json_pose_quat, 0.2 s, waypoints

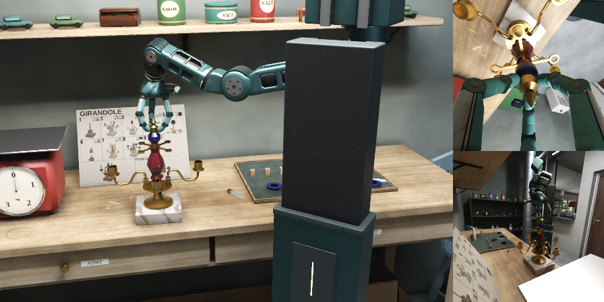R -63 600 305, -21 -7 -97, -66 -72 20, 28, tips 0 -24 151, 19 11 151, -18 11 151. Base. Camera -1200 -399 761, 79 51 -34, 53 -85 -1
{"arm": {"position": [-0.063, 0.600, 0.305], "rotation": [0.074, 0.924, -0.365, -0.085], "gripper": 0.028, "thumb": [0.000, -0.024, 0.151], "index": [0.019, 0.011, 0.151], "middle": [-0.018, 0.011, 0.151]}, "base": [0.000, 0.000, 0.000]}

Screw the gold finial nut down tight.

{"arm": {"position": [-0.062, 0.600, 0.305], "rotation": [0.092, 0.987, -0.113, -0.065], "gripper": 0.030, "index": [0.020, 0.012, 0.152], "middle": [-0.020, 0.012, 0.152]}}
